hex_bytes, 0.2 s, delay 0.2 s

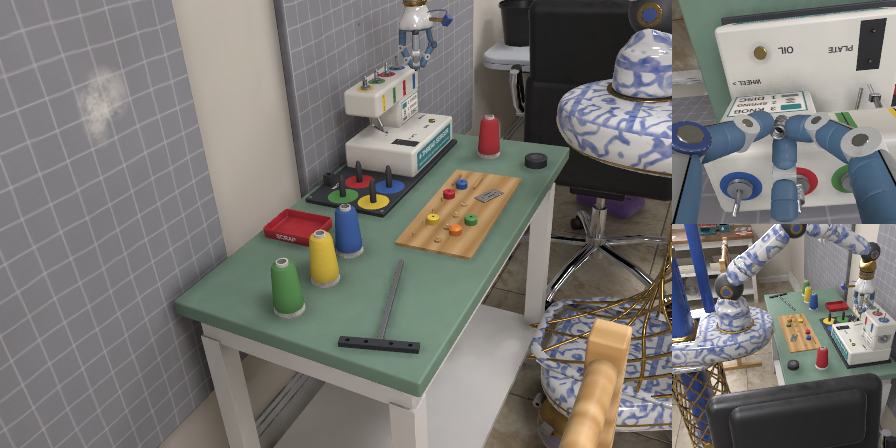R 164 476 1632, -1 100 -1, -92 -1 -40, 7, tips 0 -17 146, 8 5 146, -7 5 146. Base. Camera 1470, -5 50 87, 100 10 0

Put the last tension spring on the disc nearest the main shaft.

6497F97608028187A4FFF80080080080A8118067F27EE804800800800
